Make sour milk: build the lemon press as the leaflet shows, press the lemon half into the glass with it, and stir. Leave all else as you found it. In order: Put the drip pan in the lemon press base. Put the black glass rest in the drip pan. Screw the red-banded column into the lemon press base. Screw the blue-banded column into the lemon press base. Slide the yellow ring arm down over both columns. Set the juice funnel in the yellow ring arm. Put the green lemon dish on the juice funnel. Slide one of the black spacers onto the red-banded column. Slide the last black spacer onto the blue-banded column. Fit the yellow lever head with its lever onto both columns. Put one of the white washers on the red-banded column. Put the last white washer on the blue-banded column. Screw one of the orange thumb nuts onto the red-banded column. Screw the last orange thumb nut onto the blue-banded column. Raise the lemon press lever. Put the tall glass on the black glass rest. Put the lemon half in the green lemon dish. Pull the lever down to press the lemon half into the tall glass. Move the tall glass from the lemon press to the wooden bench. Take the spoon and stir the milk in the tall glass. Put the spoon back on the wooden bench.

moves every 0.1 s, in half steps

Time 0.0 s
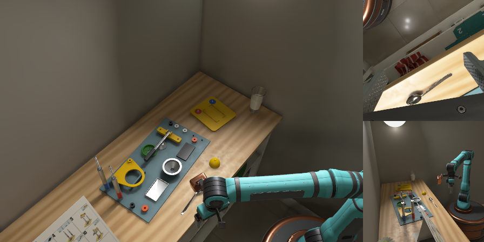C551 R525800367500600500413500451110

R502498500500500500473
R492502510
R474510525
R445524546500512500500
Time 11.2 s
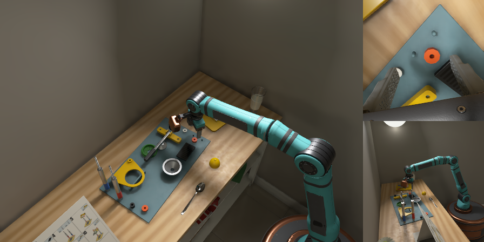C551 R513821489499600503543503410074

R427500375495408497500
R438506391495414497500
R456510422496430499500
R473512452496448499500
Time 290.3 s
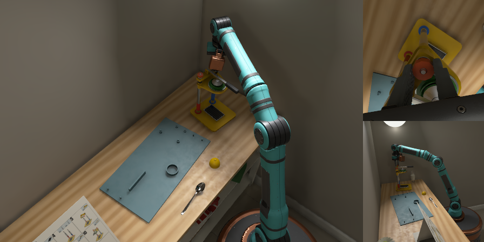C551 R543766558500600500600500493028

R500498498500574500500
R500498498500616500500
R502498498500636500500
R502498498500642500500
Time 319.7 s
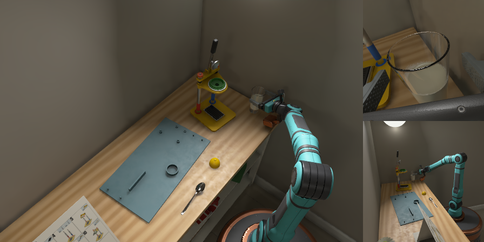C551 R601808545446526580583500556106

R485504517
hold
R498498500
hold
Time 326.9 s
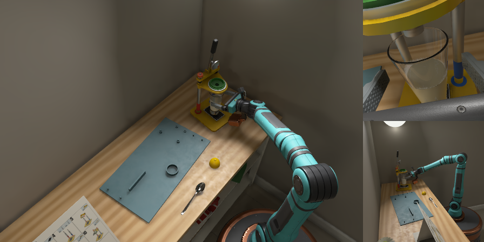C551 R546801533425526561563500577105

R561496441497498496500
R540504428494496489500
R511516409490494479500
R478530384485492472500
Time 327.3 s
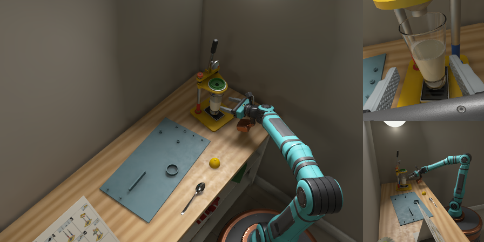C551 R554802522426531559562499579072

R456540362482490467500
R447540347480488465500
R446538339479486463500
R449536334478486465500
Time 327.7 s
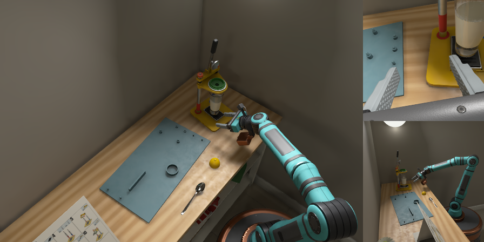C551 R546809498430551550556496583072

R455534333478486465500
R461532332476486466500
R465530335474486466500
R475528356474486468500
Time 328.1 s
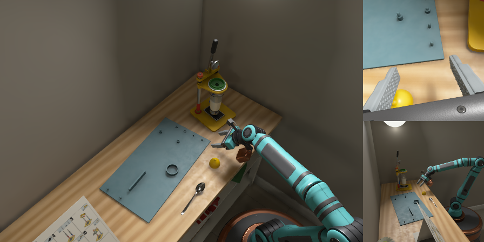C551 R539815470439570537549497587072

R484530387476486470500
R493526426482488477500
hold
hold
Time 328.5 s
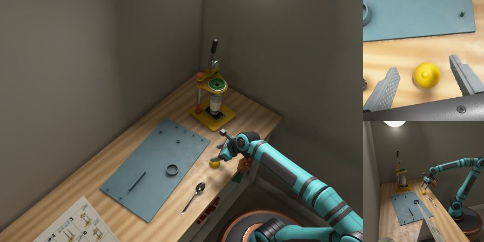C551 R537819455448581526544499590072

R499500496
hold
hold
hold
R500520498
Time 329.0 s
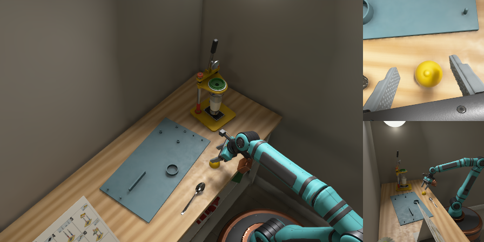C551 R537819455448582525543500590072

R500544498
R500564500
R500570500
R500560500
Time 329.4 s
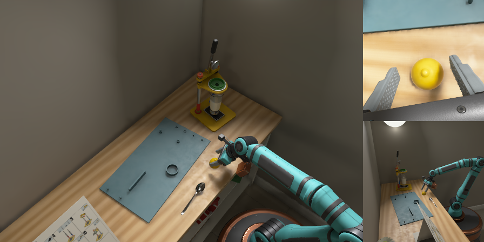C551 R537829455448582525543500590072

R502546500
R502528498
hold
hold
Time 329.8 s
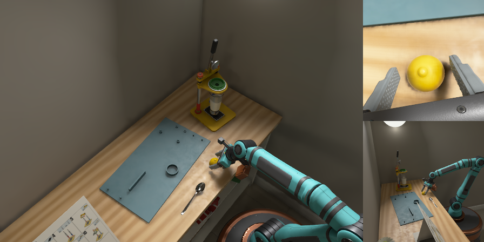C551 R537834455448582525543500590072

hold
R502498500500500500497
R500498500500500500496
hold
R500498498500500500497
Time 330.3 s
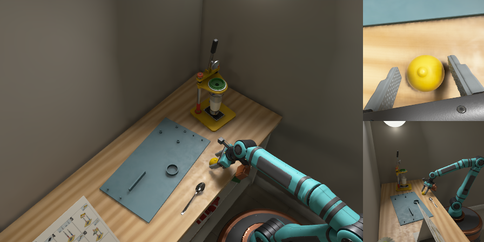C551 R537834455448582525543500590068

hold
R502498498500500500497
hold
R502498500500500500497
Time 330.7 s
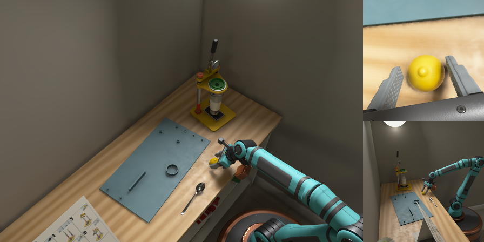C551 R537834455448582525543500590062

hold
R500498500500500500497
hold
R500498498500500500497
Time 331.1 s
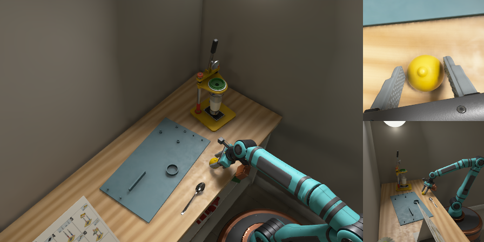C551 R537834455448582525543500590056

hold
R502498498500500500497
hold
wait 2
R500498500
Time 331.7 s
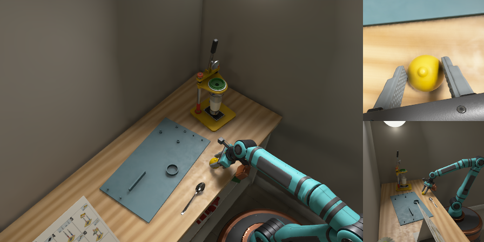C551 R537834455448582525543500590051

hold
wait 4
R500478498
R500458500
R502434512500504500500
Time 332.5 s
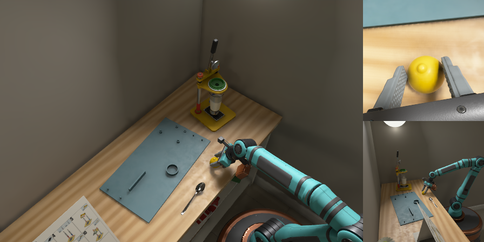C551 R537832455448582524543500590051

R504418526500510500497
R506404548500514500509
R507394564500516500497
R507388578502516500500
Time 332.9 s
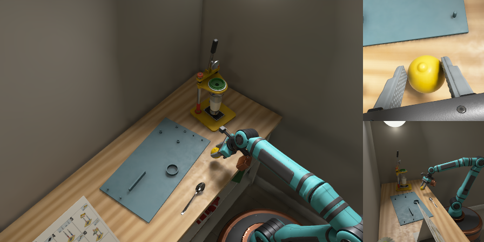C551 R537817461450582528549500587049

R511386585502516500500
R513388589502516500500
R516390593500516502500
R516392595500516502500
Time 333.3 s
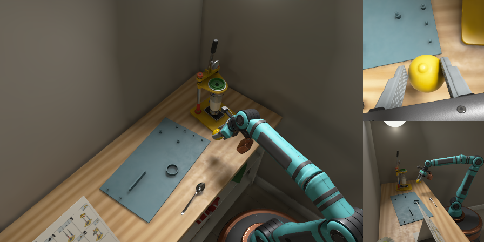C551 R539799476453582532556500583049

R519394596500518502500
R521398598502518500500
R524402601502518500500
R529406607502518500500
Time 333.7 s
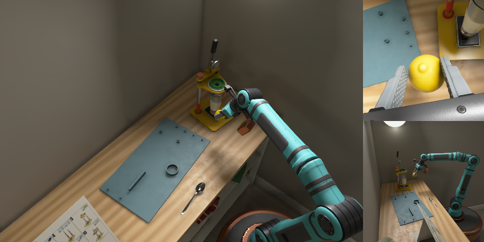C551 R542782493456582537564500577048

R529412611500520500500
R534422616502520500500
R533434618502520500500
R528456615502516502500
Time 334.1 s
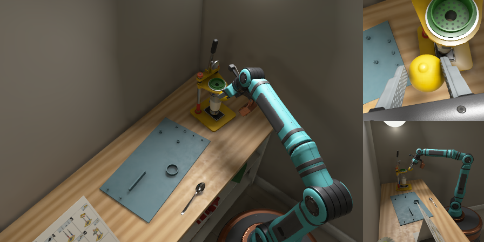C551 R547768512461582541572500569048

R520476606
R506494584
R494502562502502500500
R489502532
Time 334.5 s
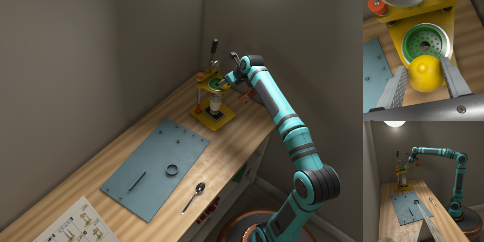C551 R549766528462582543575500566048

R492500514
hold
hold
R491500508
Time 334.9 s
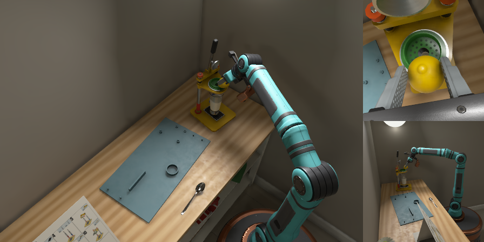C551 R548766530463582543575500566048

R483502519
R473504531
R470506536
R473502531
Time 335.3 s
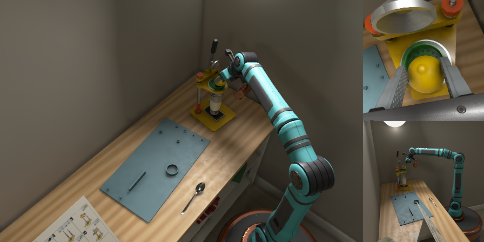C551 R544768535463582543575500566048

R477504522
R486510513
R494516503
R500524500
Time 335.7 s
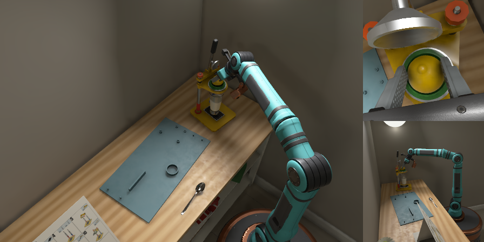C551 R542770538463582544575499566048

R502526498
R500520498
hold
hold
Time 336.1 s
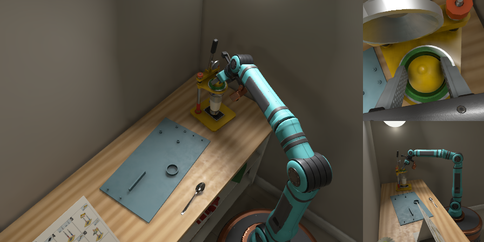C551 R542773538463582544575500566048

hold
R502498498500500500519
hold
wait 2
R503496493
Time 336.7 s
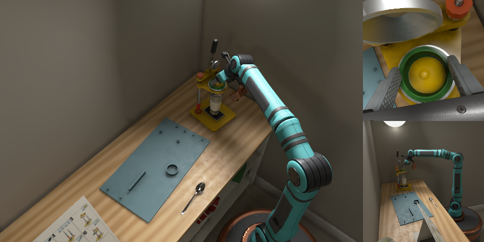C551 R542773538463582543575500566067

R515488479
R530480462
R543472446
R552470436500498498483
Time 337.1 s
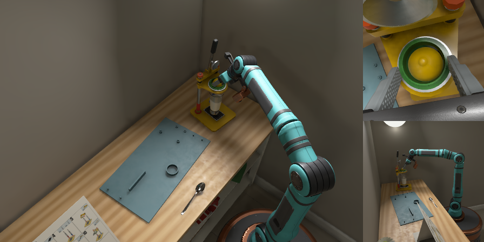C551 R546771533462582544575500566067

R553464432501488492500
R551456430503474481500
R528434438504454467500
R502414451506436454500
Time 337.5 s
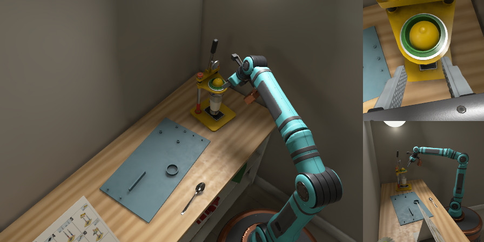C551 R554764522464584540566492574050

R465398472505422448500
R437394489505414446500
R414394507504410451500
R400398519502406453500
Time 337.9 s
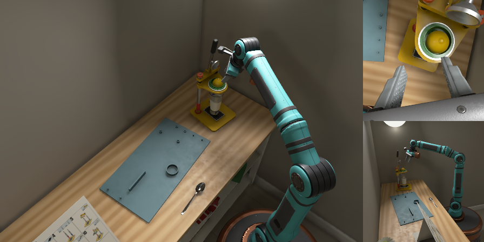C551 R546747519475592529521476595050

R392406533501404457500
R392418545499404462500
R409436558498408468500
R435456568498416474500
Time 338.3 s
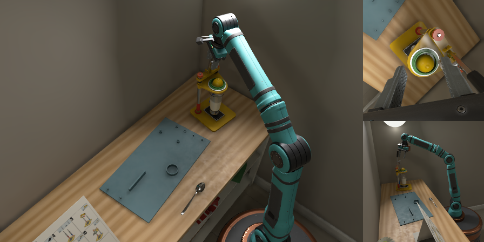C551 R529733526485597518463478590050

R473478568497436482500
R506496560498458488500
R519502539
R514502520
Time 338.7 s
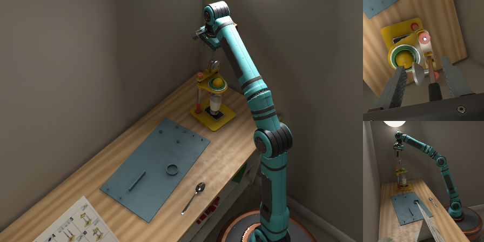C551 R527731536489599512436484575050

R503500506500498500500
hold
R500498500
hold
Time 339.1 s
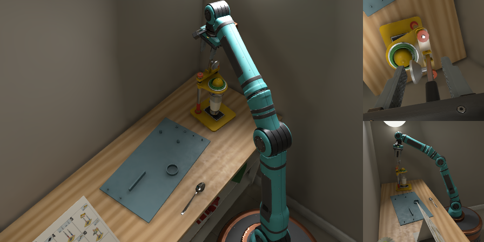C551 R527731537489599512436484575050

R509500507
R524506522
R539512538500500498500
R547514547
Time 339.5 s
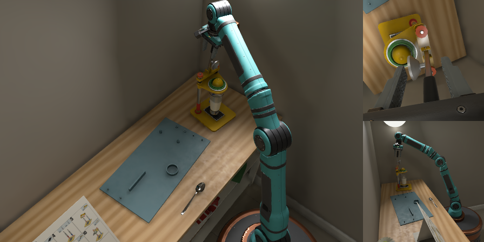C551 R530732540489599512436484575050

R539512538
R526506522
hold
hold
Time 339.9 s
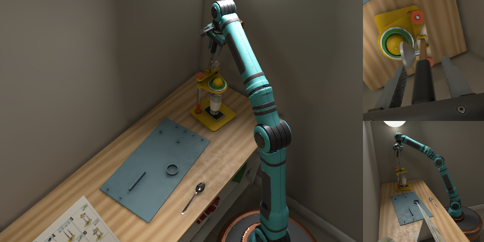C551 R535734545490599512435485575050

hold
R500498498500500500460
R500498498500500500460
R500498498500500500460
R499498496500500500471
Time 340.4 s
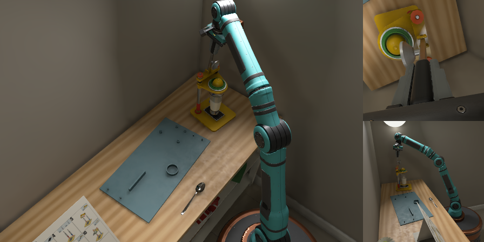C551 R535734546490599512435485575020

hold
hold
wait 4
R503500493510500508500
R508502488521500519500
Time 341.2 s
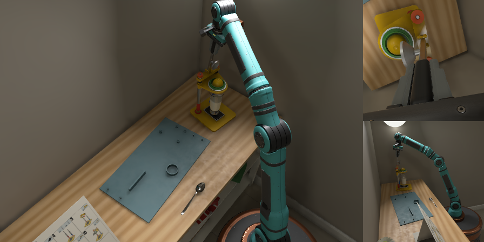C551 R535734545490599512435484575020

R517506479533500529500
R523510470541500536500
R528514465545500539500
R528518463545500539500
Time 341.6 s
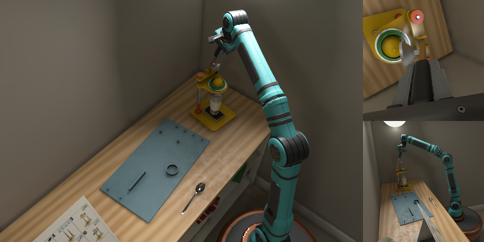C551 R540736540475593529439462570020

R528522465546500541500
R528526465546500541500
R526528465548500540500
R527532467548500540500
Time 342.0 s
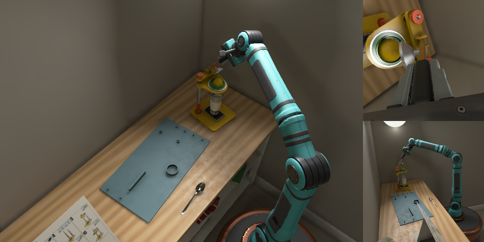C551 R545740534460578547449438559020

R525534467548500540500
R523536470548498540500
R522540472548498540500
R518540475548498540500
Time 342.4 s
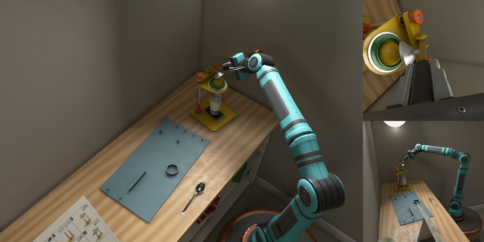C551 R549747529446557562462418543020

R515536479541500536500
R511530484533500529500
R508524488528500523500
R506524489526500522500
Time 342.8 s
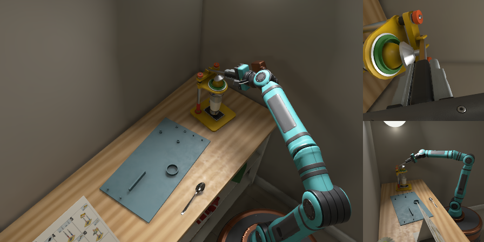C551 R551753527440540569474408530020

R505524491526500522500
R505524491524500520500
R505520493521500519500
R503516493519500515500
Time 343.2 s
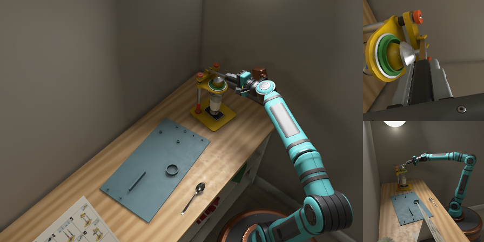C551 R552757526437527573482404520020

R501512496517500513500
R501510496515500514500
R501510496514500512500
R501510496515500514500
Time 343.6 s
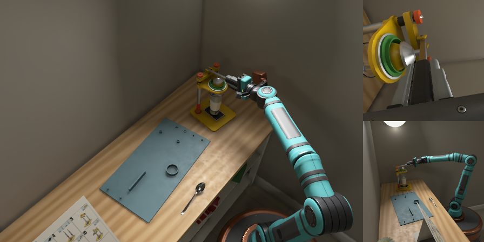C551 R553760525436519574487402515020

R501510496515500514500
R501512496517500513500
R499510496514500512500
R500512498517500513500
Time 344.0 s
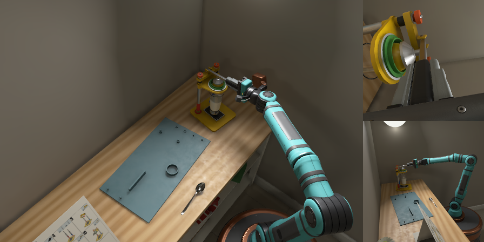C551 R553762525435513575492401510020

R500512498517500513500
R500514498517500515500
R500512498
hold
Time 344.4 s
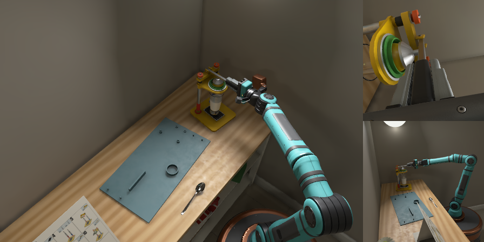C551 R553762525435508576495400507021

hold
hold
hold
hold
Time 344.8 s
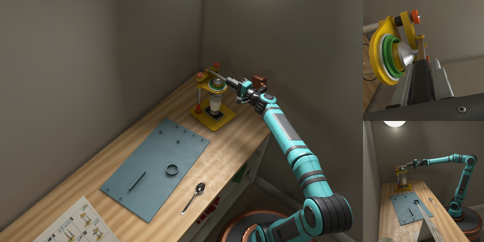C551 R553762525435508576495400506021

hold
hold
R499516496514498508500
R499518496514498510500
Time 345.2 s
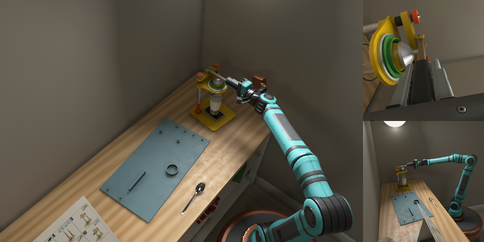C551 R553762525435508576495400506022

R499520496514498512500
R499520496514498512500
R499522496514498512500
R499524496514498512500
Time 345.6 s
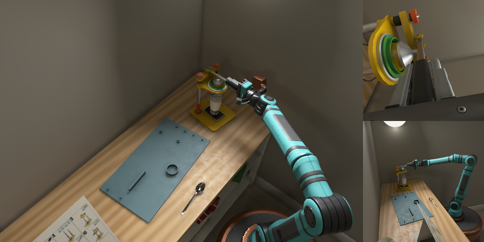C551 R553763525435505576497400504023

R499526494515498514500
R497526496517498513500
R497528494
R497530494514496512500
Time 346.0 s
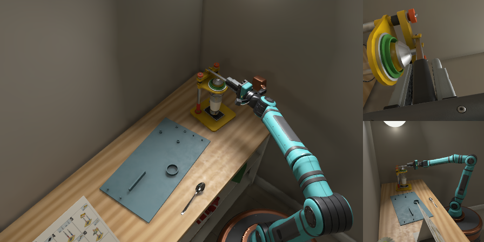C551 R553763525436502577499400501025

hold
hold
hold
hold
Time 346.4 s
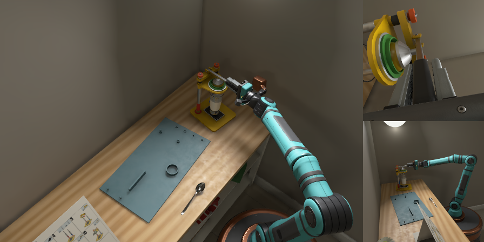C551 R553763525436501577499400501025

hold
hold
hold
hold
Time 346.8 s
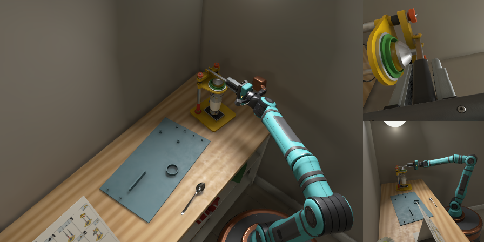C551 R553763525436501577499400501025

hold
hold
hold
hold
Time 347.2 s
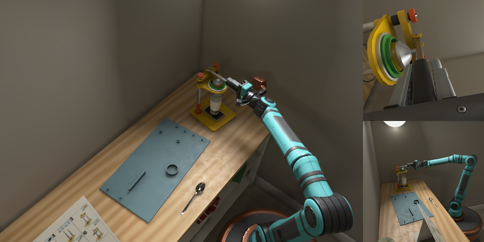C551 R553763525436501577499400501024

hold
hold
hold
hold
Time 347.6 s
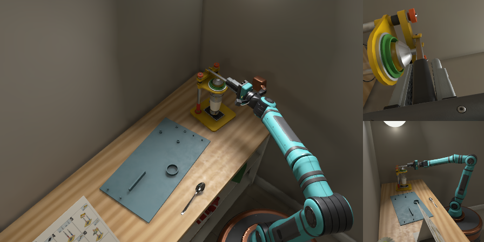C551 R553763525436501577499400501024

hold
hold
hold
R497530494514494512500
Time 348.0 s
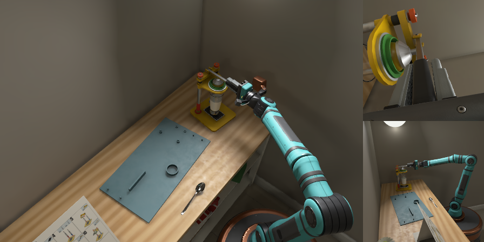C551 R553763525436501577499400501024

hold
R495532497515494514500
R495534497515494514500
R495534497
